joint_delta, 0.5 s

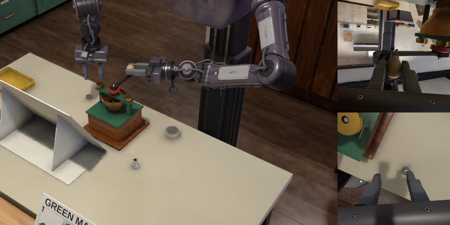R joints 94 51 -113 110 -71 -4 -72, 431 -222 142, 0 0 -100, 63 -77 0, 42. L joints 56 41 -120 118 39 -9 44, 372 -88 206, 48 -87 -12, 88 48 0, 25. Torso joints 815. Base. Camera 1402 937 1200, -60 -49 -63, -65 76 3

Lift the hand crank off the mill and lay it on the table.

R631290483457495642914500 L501501499502498501501491 B500500500
